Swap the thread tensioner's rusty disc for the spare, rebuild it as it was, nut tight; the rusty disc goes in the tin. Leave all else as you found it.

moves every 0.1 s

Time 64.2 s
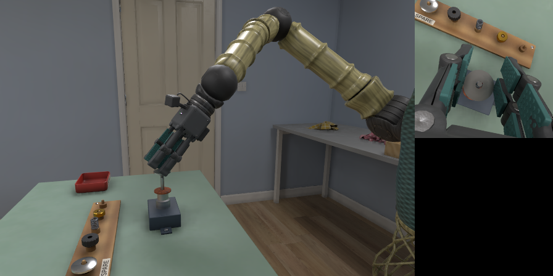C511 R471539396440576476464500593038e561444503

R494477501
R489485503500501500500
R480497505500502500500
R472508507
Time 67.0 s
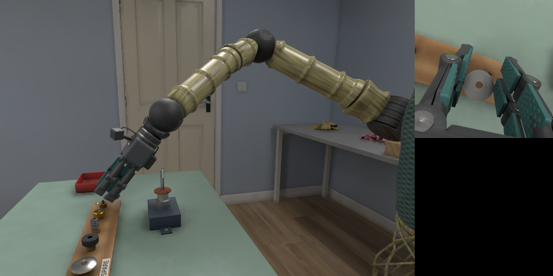C511 R436561406438576481471500596038e545465496

R480503506
R494502502
R501502499
R502505498
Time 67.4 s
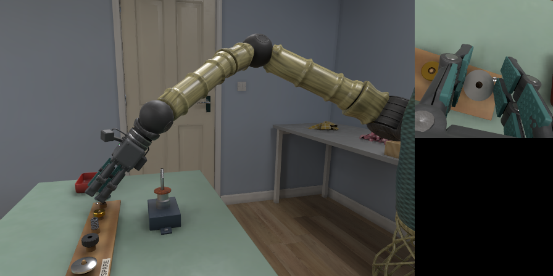C511 R431562407438576481471500596038e543468496

R500508499
R500507501
R501503500
R501500499
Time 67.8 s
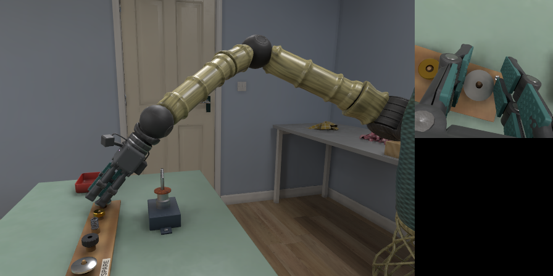C511 R431565407438576481471500596038e542469495

hold
R500500500
hold
hold
R500500500500500500515
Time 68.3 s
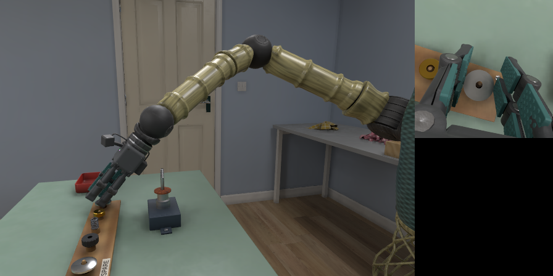C511 R431565407438576481471500596038e542469495

hold
hold
hold
R501496499
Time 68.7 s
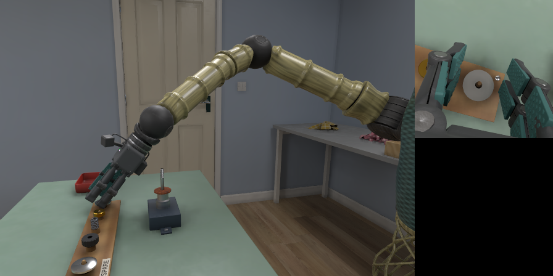C511 R431565407438576481471500596053e542469495

R501492499
R503483499500499500500
R507473498500498500500
R517467495500498500500
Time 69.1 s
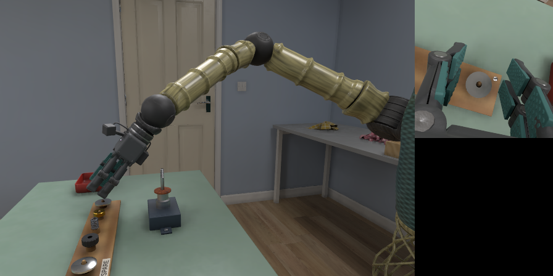C511 R433556406438576480470500595053e544466497

R529466492500498500500
R538470489500498500500e519470506
R543476488500498500500e520470505
R546483487e518475505
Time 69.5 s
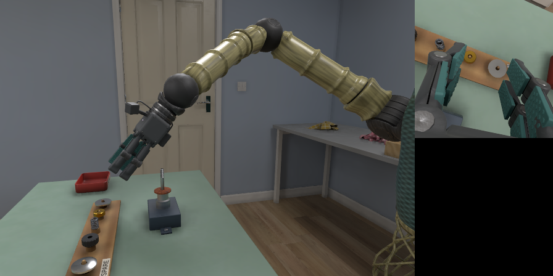C511 R447545402438576478467500594053e552454501

R547490487500498500500e517479504
R544498487e514483502
R539506489500498500500
R529514491500498499500
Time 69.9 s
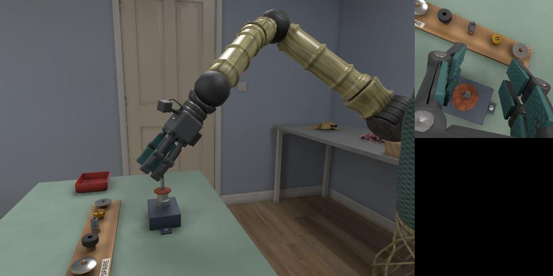C511 R468545397438575476464500593053e558447502

R517520495500498499500
R508520497500498500500
R503515498500498500500
R501508499
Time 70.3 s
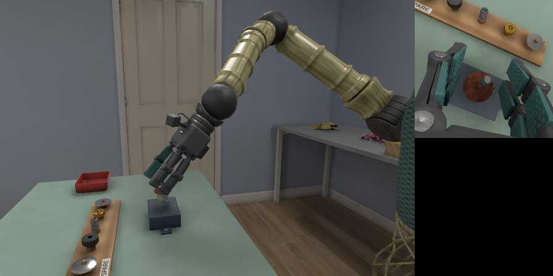C511 R471552395439575475462500592053e557448501

R501503500
hold
hold
hold
R500500500500500500494
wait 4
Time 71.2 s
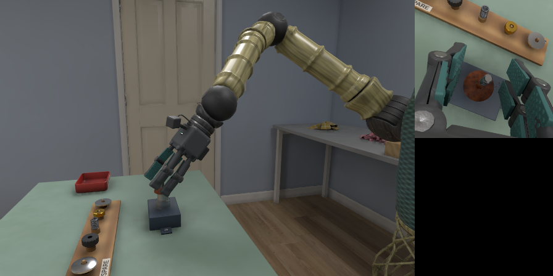C511 R471552396439575475462500592053e556449501

hold
hold
hold
R500500500500500500485
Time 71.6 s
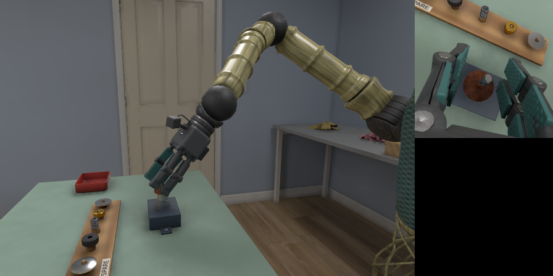C511 R471552396439575475462500592047e556449501

hold
hold
hold
R501497500500500500493
R501492500500500500504
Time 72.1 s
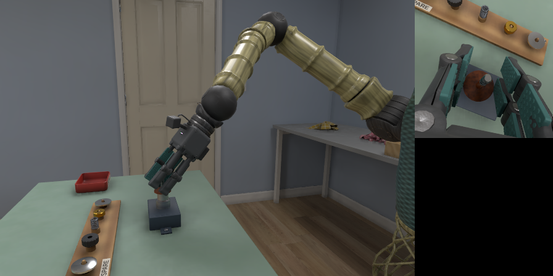C511 R471552396439576475462500592038e557449501

R500484499500501500500
R500475499
R500469500501502500500
R500467500
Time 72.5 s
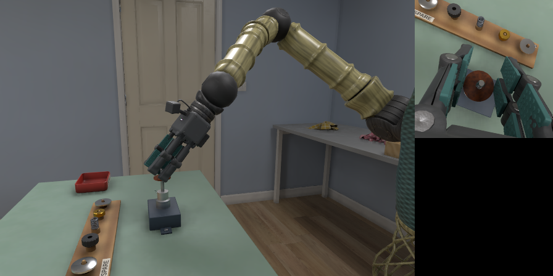C511 R471544396439576476463500593038e560444502

R498472502500501500500
R493479507500502500500
R485487515
R477494524500501500500
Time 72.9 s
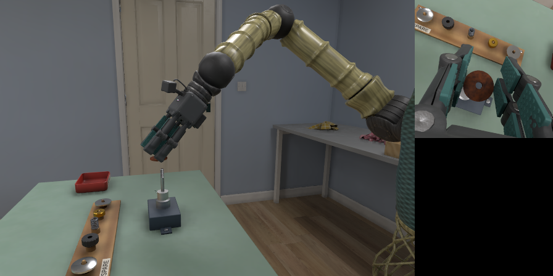C511 R468533399439576478466500594038e563442505

R470501531500501500500
R467506534500502500500
R466509535
R467510535500502501500
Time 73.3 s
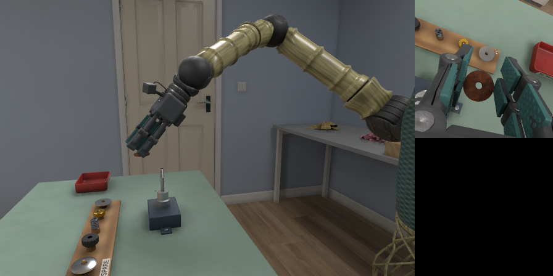C511 R454535413439576479467500594038e560449513

R468511534500502501500
R467513534
R467515534500502500500
R467516534
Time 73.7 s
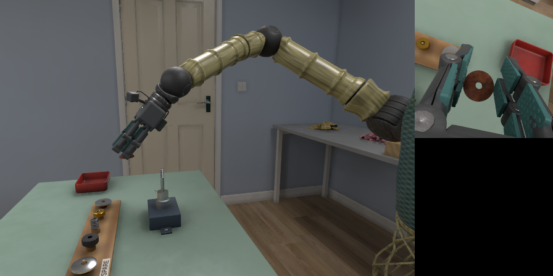C511 R439541429438576480470500595038e557458519

R468516533500502501500
R469517533
R471519531500502500500
R473520528500502500500
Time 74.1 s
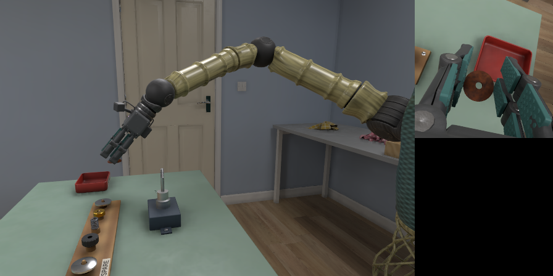C511 R426548443437576481472500596038e552467523

R478520523
R485518516500501501500
R492515509500502501500
R496510503
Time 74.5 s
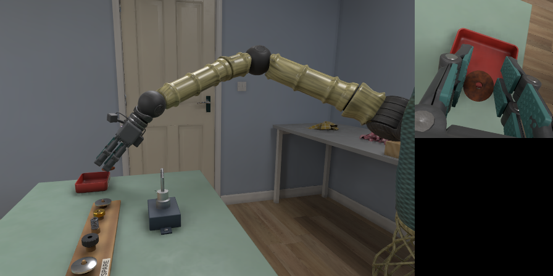C511 R418557451437575483474500597038e549474524

R500506500501501500500
R501502500
hold
hold
hold
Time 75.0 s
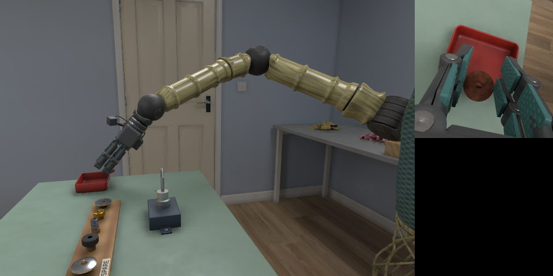C511 R418558451436575484475500597038e549474523

R499495499
R497491498
R490491496
R483496494
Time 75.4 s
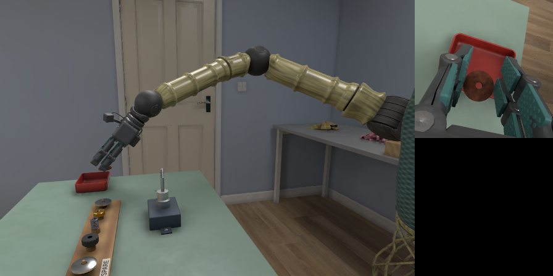C511 R415556450437576484475500597038e548474522

R479506494
R482517495
R489522496
R495522498
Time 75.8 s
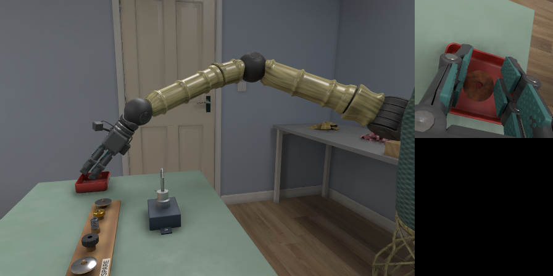C511 R408563448437576484475500597038e543481516

R499517499
R500510499
R501505499
R501503499
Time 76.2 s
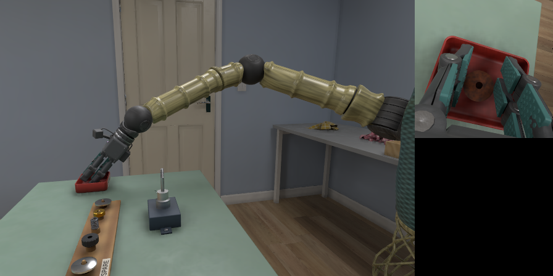C511 R408568448436575484475500597038e542483515

hold
R500500500
hold
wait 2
R501500499500500500511
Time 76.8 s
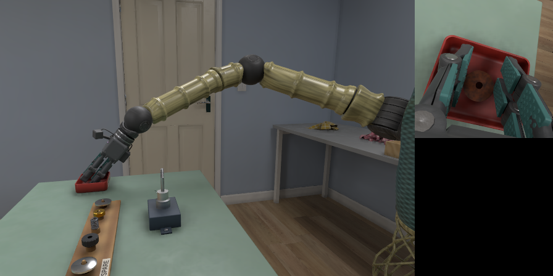C511 R408568448436575484475500597038e542483515

hold
hold
R500499500
R500498500
R500494499500499500500
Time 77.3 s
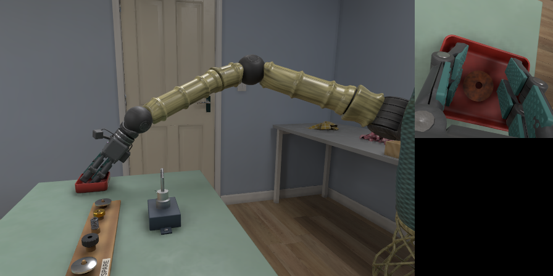C511 R408568448437576484475500597049e542483515

R501488498500498500500
R502478495500498500500
R505471489500498500500
R509469477500497500500
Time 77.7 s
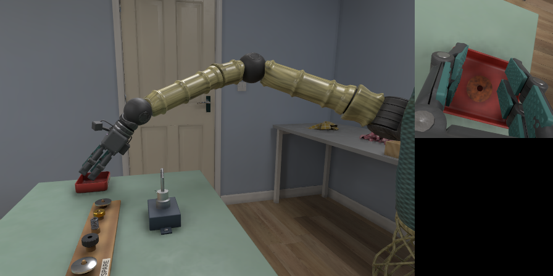C511 R409560446437576482472500596049e543481516

R513472465500497500500
R516479458500497500500e502481482
R517483455500497500500
R518487454500497500500
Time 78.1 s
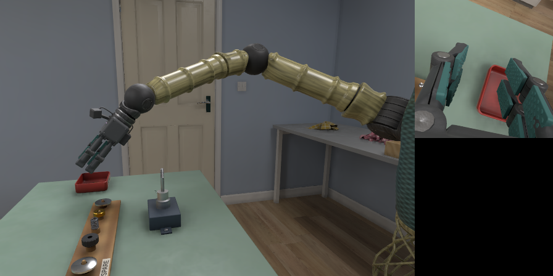C511 R415550429438575479467500595049e544473510

R518490452500497500500
R518493452500497500500
R518495452500497500504
R518497453500497500500
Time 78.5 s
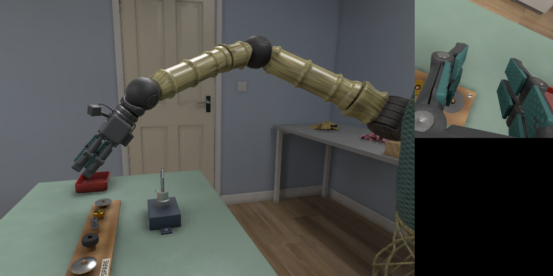C511 R423547408439575476463500593052e544468499

R518498452500497500500
R518499452500497500500
R519500451500497500500e499493468
R519502452500497500500e500494467
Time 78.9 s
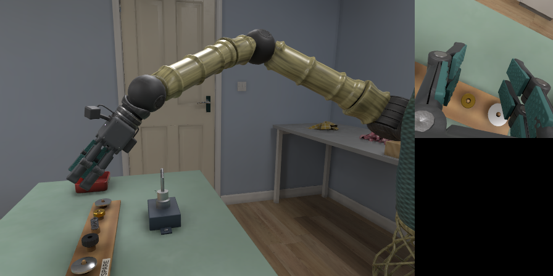C511 R430546387440576474459500591053e543465486

R518504452500497500500
R518506452500497500500
R518507453500497500500
R518510454500497500500
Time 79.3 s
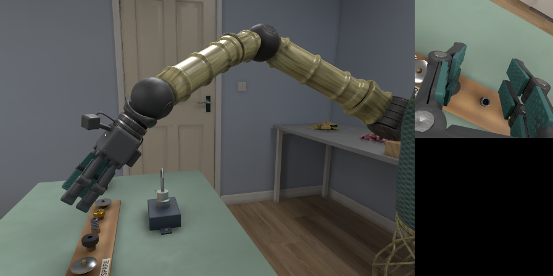C511 R438549367441576471456499590053e542465472

R517514455499497500500
R515519461499497500500
R513523467500497500500
R509524479500497500500
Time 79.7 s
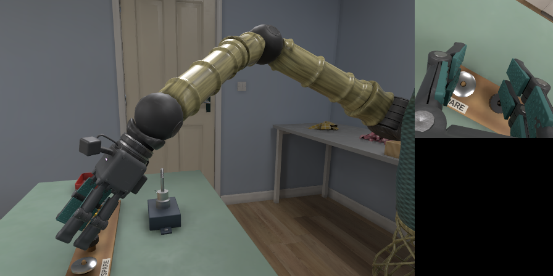C511 R445557349443576469452500588053e541469459

R505524489500497500500e497509489
R501518497
R500510499500498500500
R500504500
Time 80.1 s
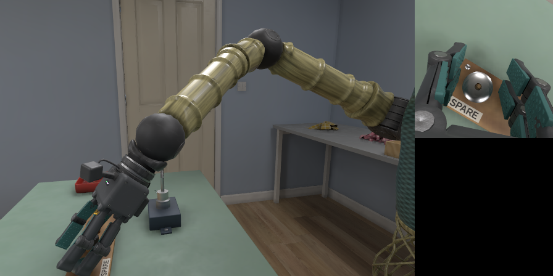C511 R446565346444576467449500586053e540472456

hold
hold
hold
R501500500500500500494
R502500500500500500479
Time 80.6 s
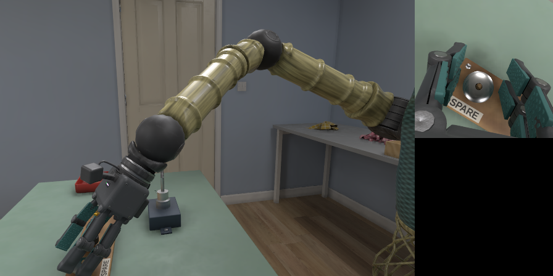C511 R446565346444576467448500586053e540473456

hold
hold
hold
R500498500500500500494
R500494500500501500500
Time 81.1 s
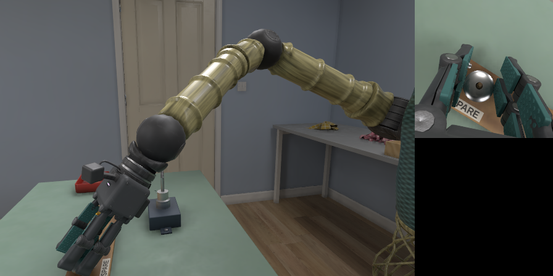C511 R446565346444576467449500586038e540472456

R500488501
R501480502500502500500
R503473505
R508470514500502500500
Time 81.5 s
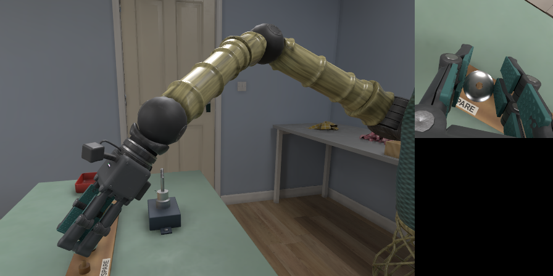C511 R447556348443576468451500587038e542468458

R513471524500503500500
R517474533
R520479539500502500500
R521482542500503499500
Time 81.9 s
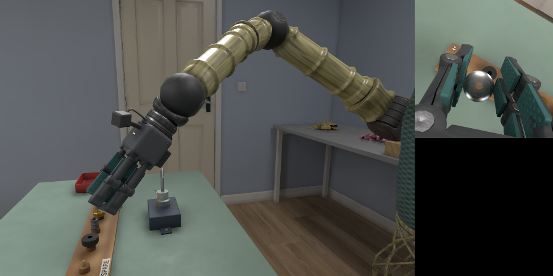C511 R453546361442575469453500589038e548456471

R522483542500503499500e519474536
R522485543e520475537
R522487543501502499500e519479538
R520489541501503499500
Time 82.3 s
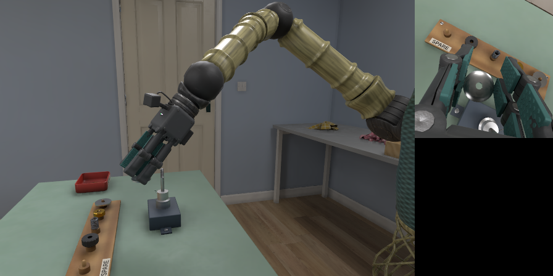C511 R464539382441575472457500590038e556445487

R519492537500503500500
R516494531500502500500
R513496524501502499500
R508500516501502499500
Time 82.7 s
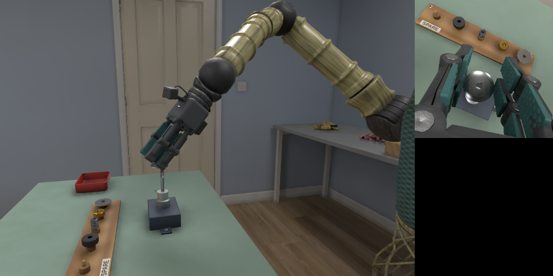C511 R471537394440576474460500592038e563440499

R504502508500502500500
R501501503
hold
hold
hold
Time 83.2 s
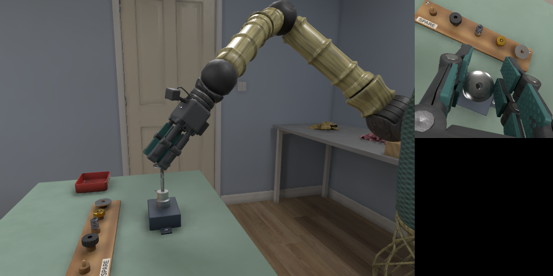C511 R471537396440575474461500592038e564440501

hold
R501501499
R501503499
R501505499
R500506499
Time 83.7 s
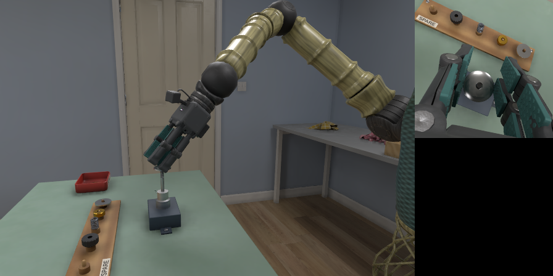C511 R471539395440575474461500592038e563440500

R500511500
R501516500
R501518500
R501518500
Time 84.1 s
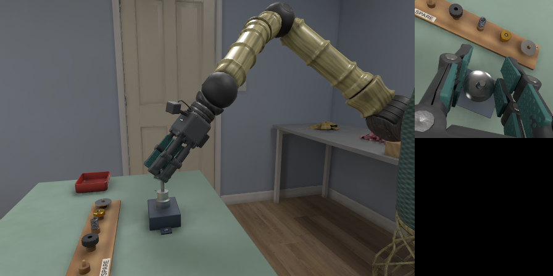C511 R471544395439575474461500592038e561442499

R501519500
R500524499
R500515499
R501505499
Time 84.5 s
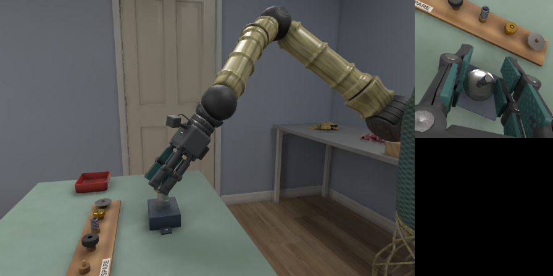C511 R471552396440575474461500592038e559445498

R501502499
hold
hold
hold
R500499499500500500515
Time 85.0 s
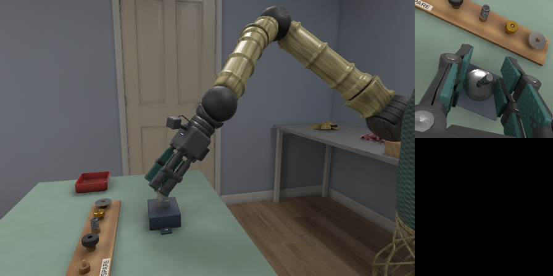C511 R471553396440575475461500592038e558445497

hold
hold
hold
R500499500
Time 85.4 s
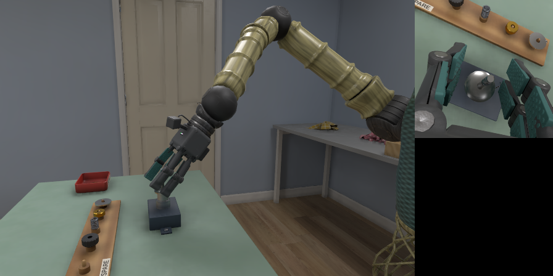C511 R471553395440576475461500592053e558445497

R500494500
R499488500500501500500
R495480502500502500500
R489477503500502500500
